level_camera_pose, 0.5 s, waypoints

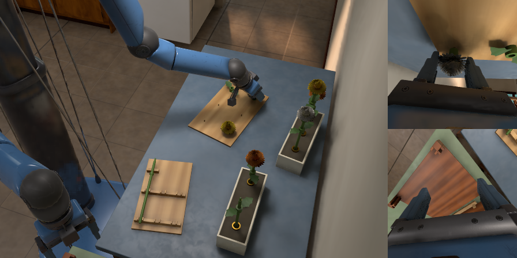R -277 838 388, 5 100 -5, 80 -1 61, 94. L 230 1006 1075, 44 82 37, -65 0 76, 52. Base. Camera 1048, 0 75 66, 100 0 0
R431710347505600495580499561094 L557751519544582537435500576052 B500500500

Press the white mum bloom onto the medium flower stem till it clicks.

L547728477556582509485499599048
